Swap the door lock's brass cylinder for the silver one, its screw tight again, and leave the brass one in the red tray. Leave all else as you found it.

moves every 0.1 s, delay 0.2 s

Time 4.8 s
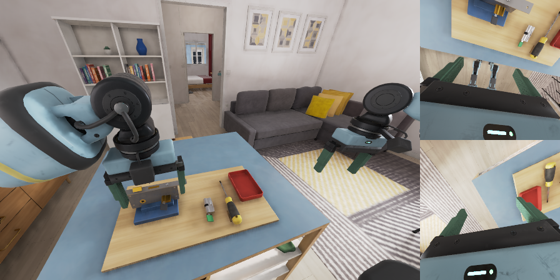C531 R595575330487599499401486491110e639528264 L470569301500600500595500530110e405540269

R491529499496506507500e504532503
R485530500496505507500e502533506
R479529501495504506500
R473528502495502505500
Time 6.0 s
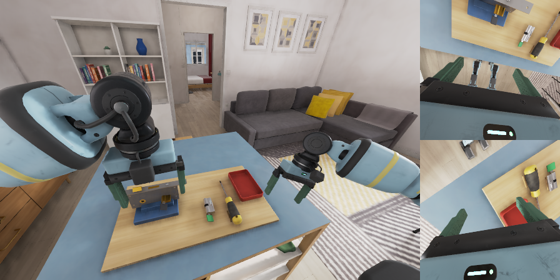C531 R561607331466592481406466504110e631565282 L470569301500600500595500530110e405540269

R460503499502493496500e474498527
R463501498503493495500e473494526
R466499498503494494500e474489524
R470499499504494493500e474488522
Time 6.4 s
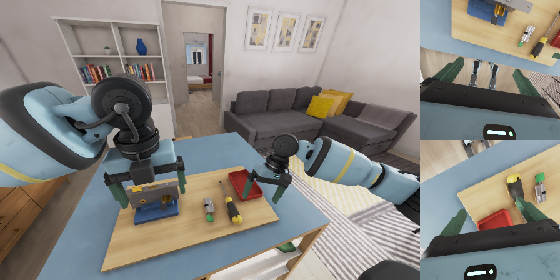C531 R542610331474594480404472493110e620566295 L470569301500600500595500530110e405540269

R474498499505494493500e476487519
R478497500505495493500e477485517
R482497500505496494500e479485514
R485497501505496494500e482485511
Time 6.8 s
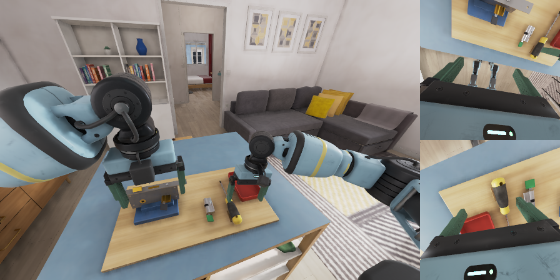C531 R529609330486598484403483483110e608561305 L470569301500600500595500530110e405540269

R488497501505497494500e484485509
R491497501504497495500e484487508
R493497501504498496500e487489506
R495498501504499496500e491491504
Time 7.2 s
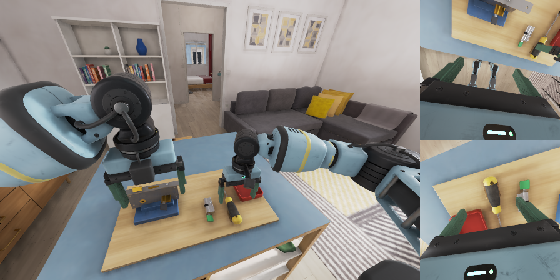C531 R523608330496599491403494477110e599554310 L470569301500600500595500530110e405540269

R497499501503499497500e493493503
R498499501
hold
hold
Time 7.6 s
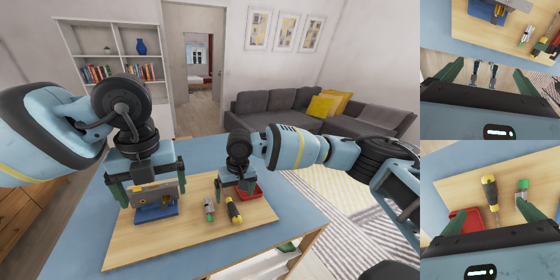C531 R521607331501600495403500475110e595550312 L470569301500600500595500530110e405540269

hold
R497508500500499500460 L502500503501499497460
R495517499500499500460 L504499507503498494460e494496496
R497524499500500499460 L506499511504498490460e489495493
R499525499500500500466 L508498514506497487464
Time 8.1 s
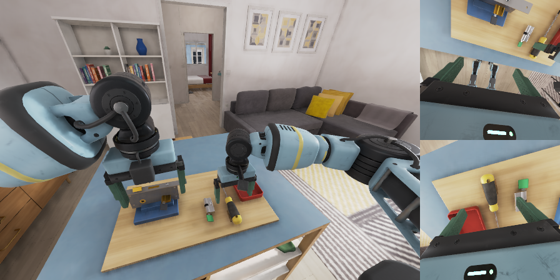C531 R521607331501600496403500475110e594551313 L470569301501600500595499530110e404540269

R500524499 L509498517506496486500
R500518500 L510496517507496485500
R500511499 L510497517507496485500
R500503499501500500460 L510497517507496484500
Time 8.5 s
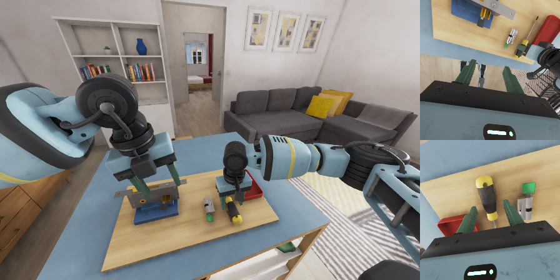C531 R520619330501600495403500474058e593556313 L474568307519598508592479534060e400541267

R500500499500500500460 L510497517507496485500
R500500500500500500460 L509496517507496485500
R500500500500500500467 L509496518507497485500
L509496517507497485500
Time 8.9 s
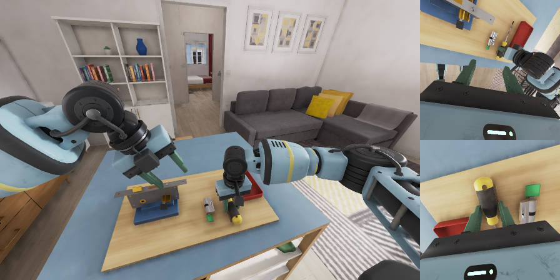C531 R520621330501600495403500474033e593557313 L478567315540589520582455536060e397548265

L509496516506496485500
L508496515506496486500
L506497511505497490500
L504498507503498493500
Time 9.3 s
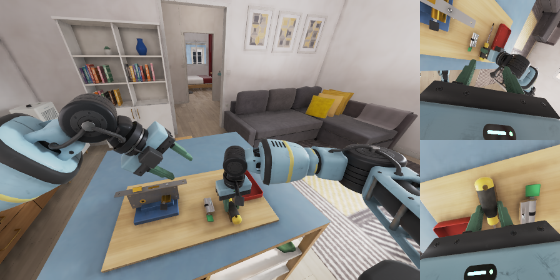C531 R520621330501600495403500474032e593557313 L481565321556577530569437535060e395556263

L502499504
hold
hold
hold
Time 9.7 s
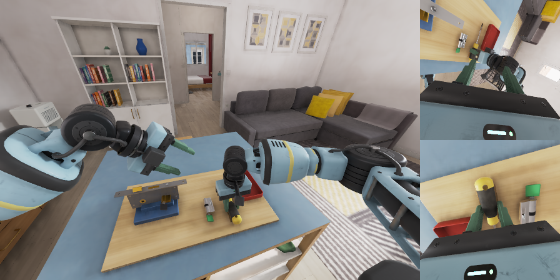C531 R520621330501600495403500474032e593557313 L484564326564567536558426533060e394560262

R500491501
R499479501
R498467500499503501500e500483501
R496461500497506501500e499481501
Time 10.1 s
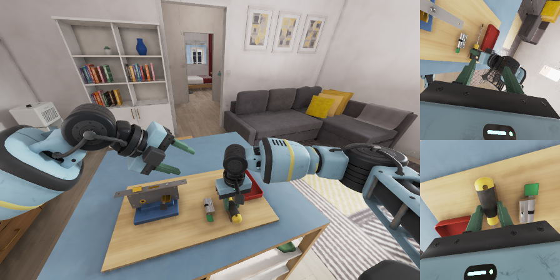C531 R520619330501600495403500474032e593556313 L484564326564567536558426533060e394560262

R494467500494510502500e498487501
R491477500492514503500
R491486500492516503500
R490487501492516504500
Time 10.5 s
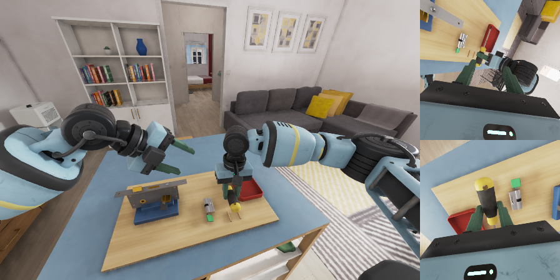C531 R518605330499600491402497483032e593550313 L484564326564567536558426533060e394560263

R490489501492515504500
R490489501492515504500
R490489501492515504500
R490489501492515504500
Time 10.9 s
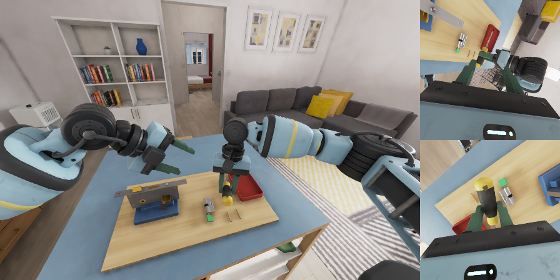C531 R513599330489597478401491510032e591549314 L484564326564567536558426533060e394560262

R490489500492515503500
R490488501492516503500
R490488501492516504500e500497500
R490489501492515504500
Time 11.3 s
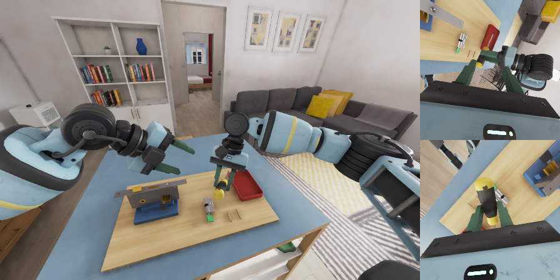C531 R509594331479593471406489531032e591550314 L484564326564567536558426533060e394560262

R490488501492515504500
R490489502492515504500
R490488503492515503500
R490488502492515503500
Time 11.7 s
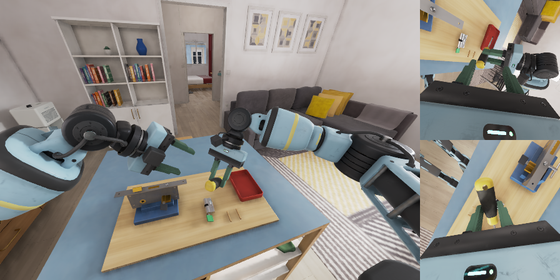C531 R505589331466588466417489554032e591550314 L484564326564567536558426533060e394560262

R489488502492516504500
R490488502493516504500
R491488502493515504500
R491489502493513503500
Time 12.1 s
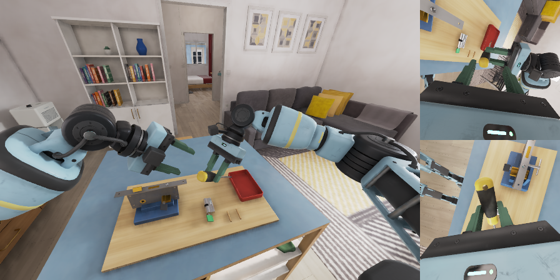C531 R500584332452580465435494575032e592550313 L484564326564567536558426533060e394560262

R493492502494510502500
R495495501496506502500
R498497501498503501500
R500499500500501500500
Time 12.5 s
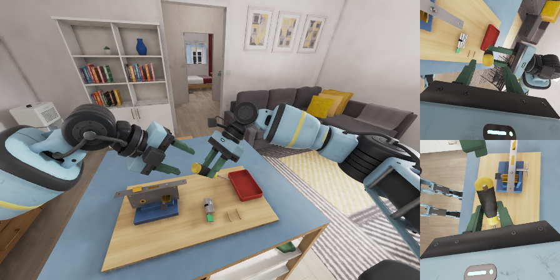C531 R496579333443575466449500586032e593550313 L484564326564567536558426533060e394560262

hold
R500500500
hold
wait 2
R495494498e497494501
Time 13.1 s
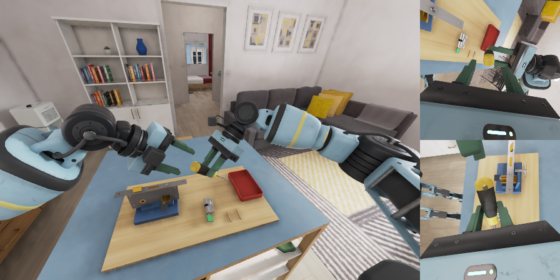C531 R496579333442574467450500587032e594550313 L484564326564567536558426533060e394560262

R489487495500499501500e492491503
R483480492
R480478490500499500500
R479476489
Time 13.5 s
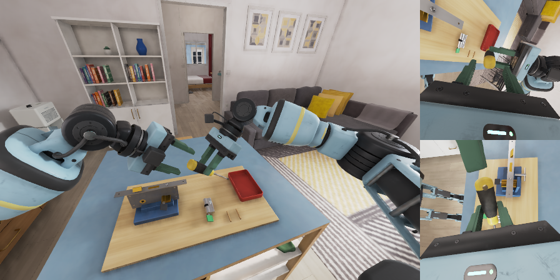C531 R494576332442574467450500587032e592548313 L484564326564567536558426533060e394560262

R480478489
R484483490
R488488493500500501500
R494493497
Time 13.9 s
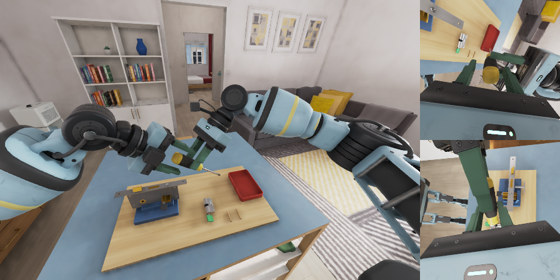C531 R484566327442574466449500586032e585544315 L484564326564567536558426533060e394560262

hold
hold
L500500500500500500460
L500500500500500500460
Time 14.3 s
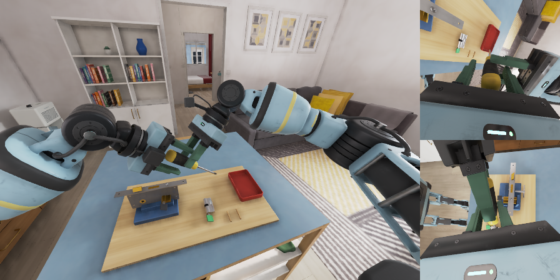C531 R482563326442574466449499586032e583542316 L484564326564567536558426533060e394560262

L500500500500500500460
L500500500500500500460
hold
hold
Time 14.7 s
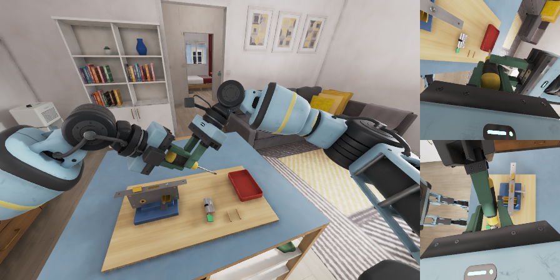C531 R482563326442574466449499586032e583542316 L484564326565567536558426533029e394560263

hold
hold
R500500500500500500526
hold
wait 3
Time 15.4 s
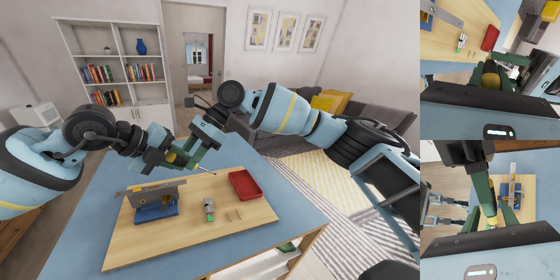C531 R482563326442574466449499586053e583542316 L484564326564567536558426533029e394560262

hold
R503497502
R507491504
R513483507 L499499501500501502500
R519475511e509488496 L496498502500502505500
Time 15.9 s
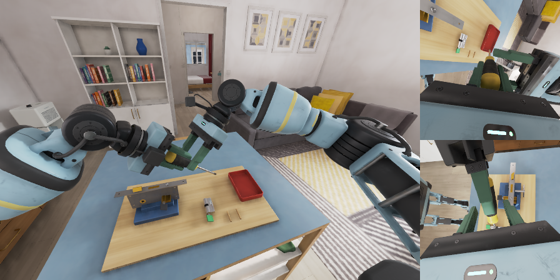C531 R483562326442574466449499586058e583542316 L484564326564567536558426533029e394560262

R522471513e508486496 L493496503500504509500
R523472513e507487496 L490495505499507514500
R520475511 L487492507499510518500
R514482508 L486491507500513520500
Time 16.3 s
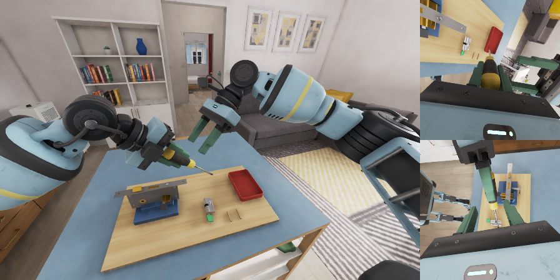C531 R491551331442574466449499586058e586537314 L481563327559574533567433530029e396556264

R508491505 L485493507500515520500
L485492508499515519500
L485491508498515519500
R500500500 L485491507497516519500
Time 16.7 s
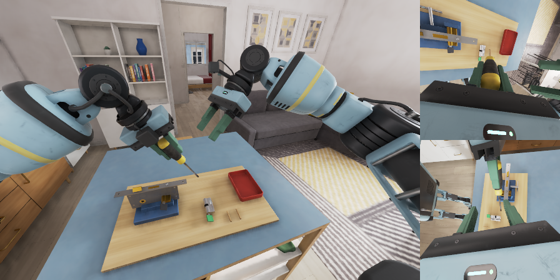C531 R496545334442574466449499586058e588534313 L475560330540589522589456514029e402545268

L485491507496517519500
L485491507496517518500
Re500500501 L486492507495516516500e527473503
L487496506494514514500e526475500
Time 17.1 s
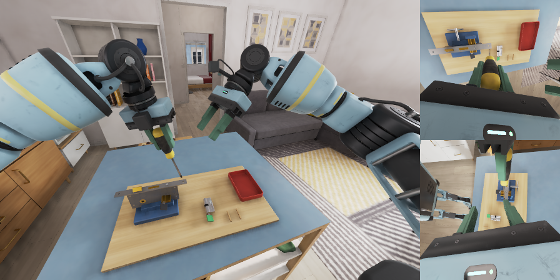C531 R496545334442574466449499586058e588534313 L469556333521597511598480495029e414534272

L490502504496511510500e517485500
L494512502498507505500e504497500
L498511501500504502500
hold
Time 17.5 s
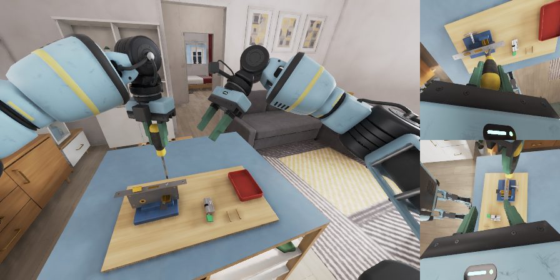C531 R496545334442574466449499586058e587535313 L463556336501600501596499474029e424525273

L500502500
hold
hold
hold
hold
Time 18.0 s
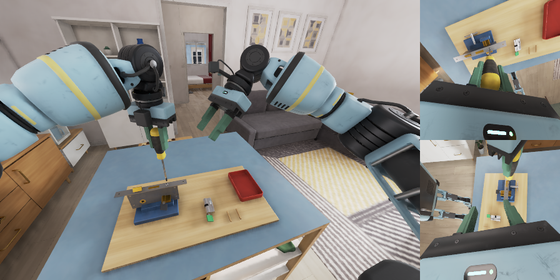C531 R496545334442574466449499586058e587535313 L463559336500600501596500471029e423525273

hold
L500505499499500500500
L500510499
L500512500
L500511500500496500500
L500507500500478500500
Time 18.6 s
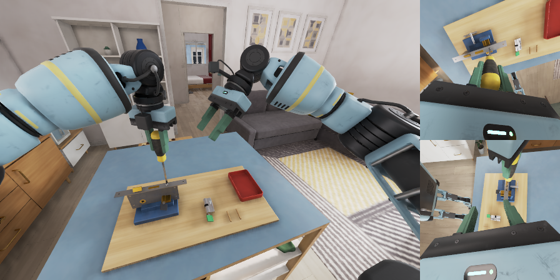C531 R496545334442574466449499586058e587535313 L463562336500600500596500471029e423526273

L500507501500458500500
L499507501499449500500
L499506501499447500500
L499506500500446500500
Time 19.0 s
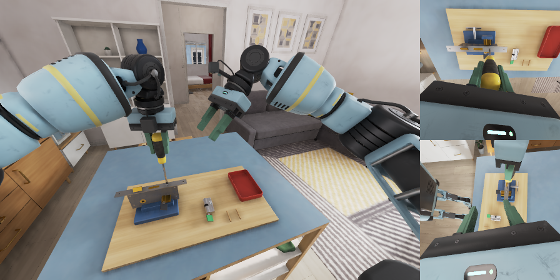C531 R496545334442574466449499586058e587535314 L463563336500600500599500513029e422527274

L499506500500446500500
L499506500499446499500
L499506500499446500500
L499506500499446500500
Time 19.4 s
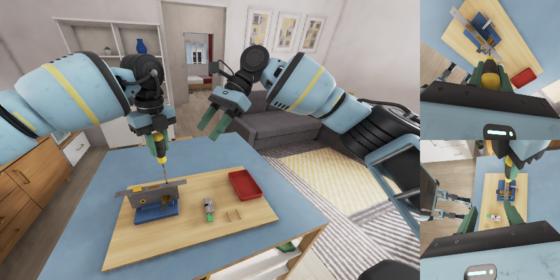C531 R496545334442574466449499586058e587535314 L463563336500600501567500574029e422526273

L499506499499447500500e498496497
L500506499499447500500
L500506499499446500500
L500505499499446500500
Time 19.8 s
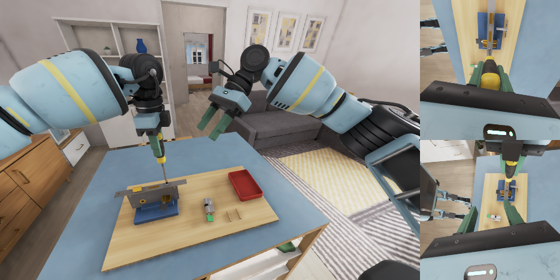C531 R496545334442574466449499586058e587534313 L463562336500600501483499599029e422524273

L500505499499447500500
L500505499499447500500
L501505499499447499500
L501505499499447499500
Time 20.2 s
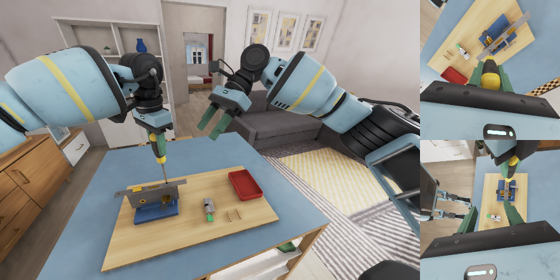C531 R496544334442574466449499586058e587534313 L463562336500600501423499564029e422522272

L501505500499446499500
L501505500499446500500
L501505500499446500500
L501505500500447499500
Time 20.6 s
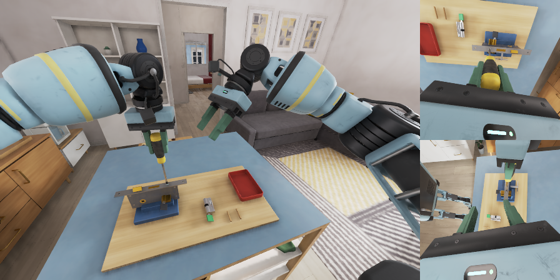C531 R496544334442574466449499586058e587534313 L463562335500600500401500490029e422521271

L501505500500447499500e501494498
L501505501500447499500
L501504501500450500500
L501500501500469500500
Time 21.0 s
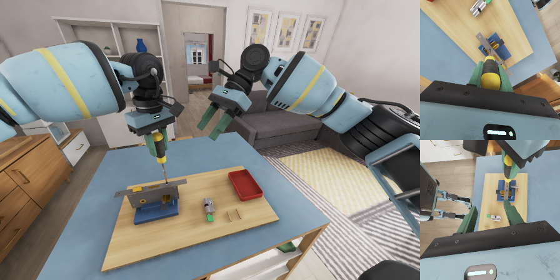C531 R496544334442574466449499586058e588534313 L463562335500600500447500415029e422518271

L501495501500493500500
L500494500500520500500
L500496499500542500500
L499500499500551500500
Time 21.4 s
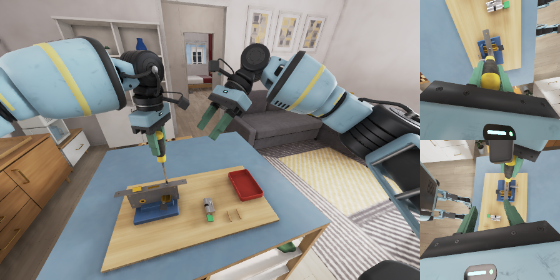C531 R496544334442574466449499586058e588534313 L463561335500600500475500403029e424516270

L499500500500553500500
L500500501500553501500
L500500500499553501500
L500500500499553501500
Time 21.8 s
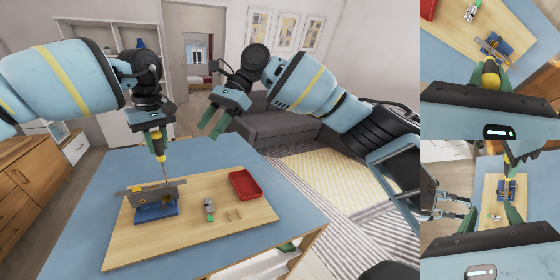C531 R496544334442574466449499586058e587534313 L463561335500600500415500447029e423518270

L500500500500554500500
L500501501500554500500
L499500501500553500500
L500500500499553500500
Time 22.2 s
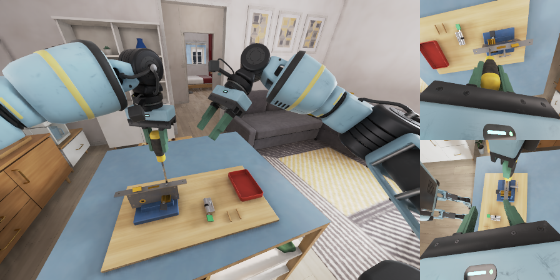C531 R496544334442574466449499586058e587534313 L463561335500600500403500525029e423521271

L500500500500554500500
L500500501500553500500e500500500
L500500501500552501500
L501500500500554501500
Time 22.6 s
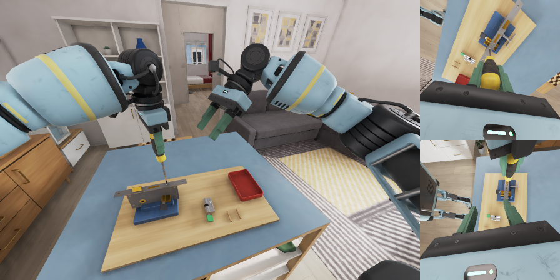C531 R496544334442574466449499586058e587534313 L463561335500600500451500587029e422523272

L501501500499554500500
L500499500499553500500
L500500500499553500500
L500500500500553500500
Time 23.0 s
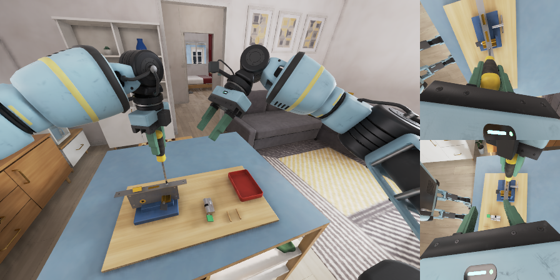C531 R496545334442574466449499586058e587535313 L463561336500600500529500596029e423524273

L501500500500554500500
L501500500500553501500
L500500500500553501500
L500500500499553500500
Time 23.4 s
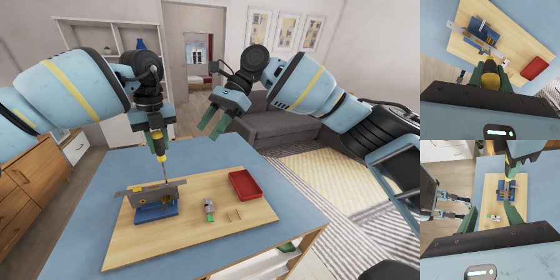C531 R496545334442574466449499586058e587535313 L463561336500600500584500553029e423526273

L500501500499549500500
L501504500500531500500
L500507500500507500500
L499505500500479500500
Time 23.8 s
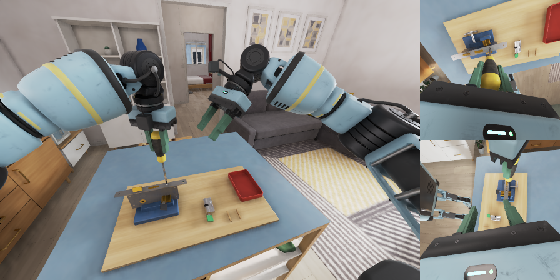C531 R496545334442574466449499586058e587535313 L463561336500600499598500478029e423527274

L499503500500458500500
L500503500500448500500
L499503500500446500500
L499503500500445500500e499495498
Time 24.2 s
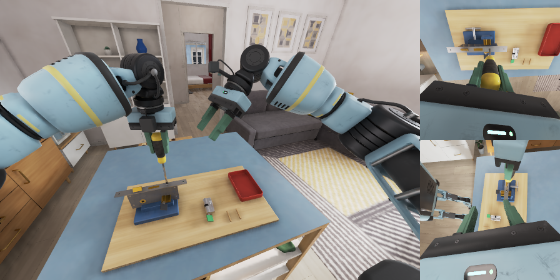C531 R496545334442574466449499586058e587535313 L463562336500600500600500500029e422528274

L499503500500446500500
L499503500499446500500
L499503500499445500500
L500503499500446500500
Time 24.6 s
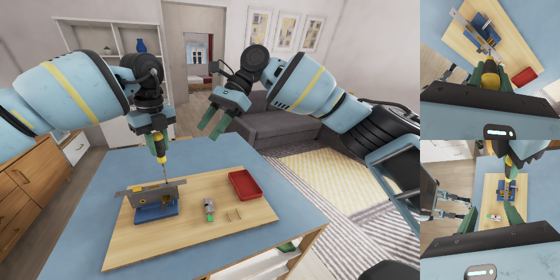C531 R496545334442574466449499586058e587535313 L463562336500600500561500579029e422525273

L500503499500446500500
L499503499499446500500
L500503499499445500500
L500503499499446500500
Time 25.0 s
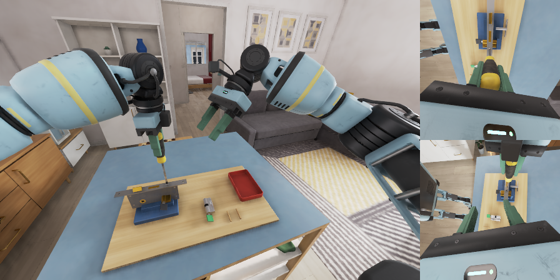C531 R496545334442574466449499586058e587535313 L463562336500600501485499599029e422524273

L500503499500446500500
L500503499500446500500
L500503499500446500500
L500503499499446499500e501493498
